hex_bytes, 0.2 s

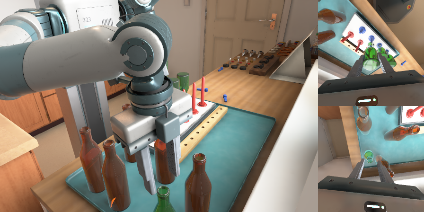R -9 319 307, 6 100 7, 78 -9 62, 50. L 0 256 763, 25 97 1, -23 5 97, 53. Base. Camera 498, -2 47 88, 100 5 0

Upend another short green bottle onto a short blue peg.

7F27F98398737F28169C882C7FA8427AE79B81CA90800800800
